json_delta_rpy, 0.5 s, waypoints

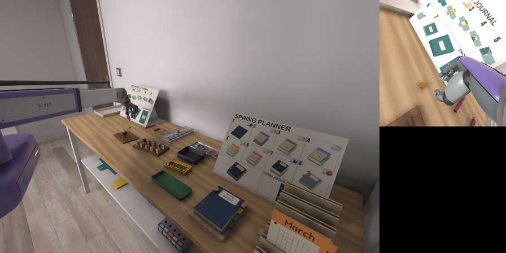R 564 695 89, 0 0 -100, 67 74 0, 34, tips 15 23 122, 24 72 123, 6 72 123, -9 31 79, -18 32 70. Base. Camera 345 -559 517, 46 80 -38, 87 -49 1

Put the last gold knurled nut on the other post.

{"arm": {"position": {"x": 1.1, "y": 0.8, "z": -30.2}, "rotation": {"roll": 0.1, "pitch": -0.1, "yaw": 0.0}, "grip": 0.37, "thumb": {"thumb_x": -0.7, "thumb_y": 0.6, "thumb_z": 0.1}, "index": {"index_x": 0.5, "index_y": -0.3, "index_z": 0.4}, "middle": {"middle_x": 0.0, "middle_y": 0.1, "middle_z": 0.0}, "ring": {"ring_x": -0.2, "ring_y": 0.0, "ring_z": -1.1}, "little": {"little_x": 0.9, "little_y": 0.3, "little_z": -0.1}}, "base": {"forward": 0.0, "left": 0.1, "turn_left": 0.0}}
